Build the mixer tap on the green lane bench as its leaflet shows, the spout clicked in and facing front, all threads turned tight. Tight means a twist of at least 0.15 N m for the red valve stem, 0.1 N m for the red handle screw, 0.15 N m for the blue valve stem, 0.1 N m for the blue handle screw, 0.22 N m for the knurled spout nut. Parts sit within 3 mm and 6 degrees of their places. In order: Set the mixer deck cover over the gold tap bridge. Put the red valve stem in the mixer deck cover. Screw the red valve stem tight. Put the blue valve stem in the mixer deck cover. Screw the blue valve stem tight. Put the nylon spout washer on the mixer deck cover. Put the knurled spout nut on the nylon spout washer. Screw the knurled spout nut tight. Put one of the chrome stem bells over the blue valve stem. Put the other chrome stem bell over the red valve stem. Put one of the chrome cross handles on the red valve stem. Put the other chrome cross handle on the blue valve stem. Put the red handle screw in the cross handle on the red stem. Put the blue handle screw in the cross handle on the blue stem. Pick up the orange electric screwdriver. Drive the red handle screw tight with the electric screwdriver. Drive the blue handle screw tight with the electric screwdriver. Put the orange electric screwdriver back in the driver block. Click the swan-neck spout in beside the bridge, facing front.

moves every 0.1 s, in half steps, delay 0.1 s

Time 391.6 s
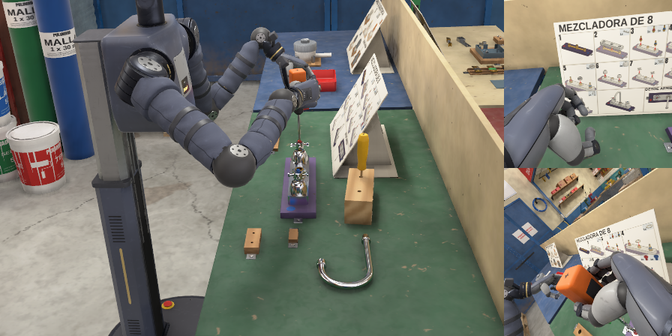C526 R522639672476522594597499525036t517522624i521573625m505573625r487573622l473572609e479641548 L528666744511586451402500479011t518471606i517434608m506457574r490460566l479461559e445681748

hold
hold
R500510500
hold
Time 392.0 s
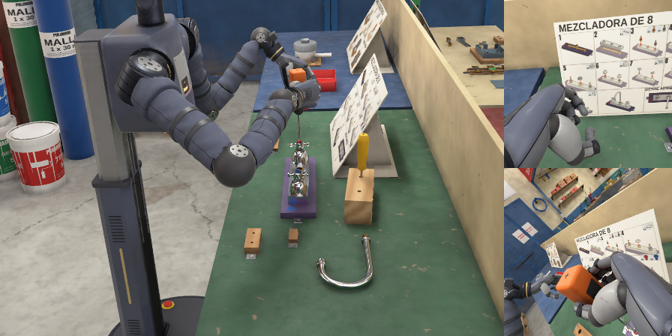C526 R522639672476522594597499525036t517522624i521573625m505573625r487573622l473572609e479641548 L528666744511586451402500479011t518471606i517434608m506456574r490460566l479461559e445681748

hold
hold
hold
hold
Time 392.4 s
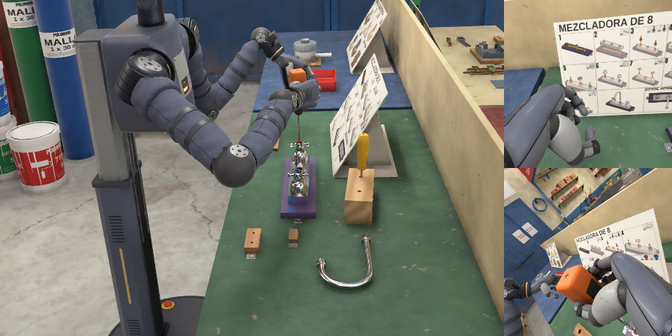C526 R522639672476522594597499525036t517522624i521573625m505573625r487573622l473572609e479642548 L528666744511586451402500479011t518471606i517434608m506456574r490460566l479461559e445681748

hold
hold
Rt496531489m500493498r501495499
R500510500
